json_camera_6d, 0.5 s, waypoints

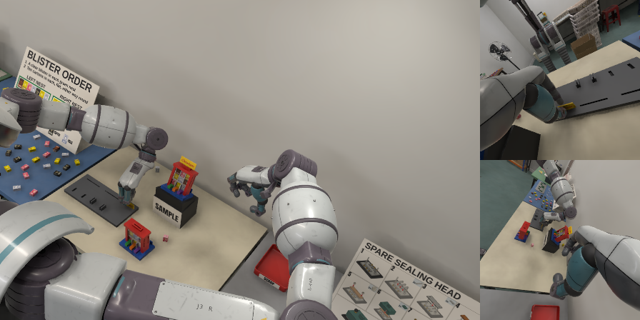R 15 128 1297, -16 74 66, -66 -57 49, 31, tips 24 22 135, 24 94 137, 9 54 93. L -414 146 1609, -23 79 57, 30 -50 81, 0, tips 22 -43 153, 24 -73 155, 9 -55 92. Base. Camera 1274, 17 -74 -66
{"right": {"position": [0.015, 0.128, 1.297], "rotation": [-0.736, 0.357, -0.576, -0.659, -0.572, 0.488], "gripper": 0.031, "thumb": [0.024, 0.022, 0.135], "index": [0.024, 0.094, 0.137], "middle": [0.009, 0.054, 0.093]}, "left": {"position": [-0.414, 0.146, 1.609], "rotation": [-0.923, -0.363, 0.123, 0.304, -0.497, 0.813], "gripper": 0.000, "thumb": [0.022, -0.043, 0.153], "index": [0.024, -0.073, 0.155], "middle": [0.009, -0.055, 0.092]}, "base": [0.000, 0.000, 0.000]}

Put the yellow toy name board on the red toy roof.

{"right": {"position": [0.015, 0.128, 1.297], "rotation": [-0.736, 0.357, -0.576, -0.659, -0.573, 0.487], "gripper": 0.031, "thumb": [0.024, 0.022, 0.135], "index": [0.024, 0.094, 0.137], "middle": [0.009, 0.055, 0.092]}, "left": {"position": [-0.414, 0.148, 1.611], "rotation": [-0.923, -0.364, 0.122, 0.304, -0.499, 0.812], "gripper": 0.000, "thumb": [0.022, -0.052, 0.152], "index": [0.025, -0.063, 0.154], "middle": [0.009, -0.055, 0.093]}, "base": [0.000, 0.000, 0.000]}
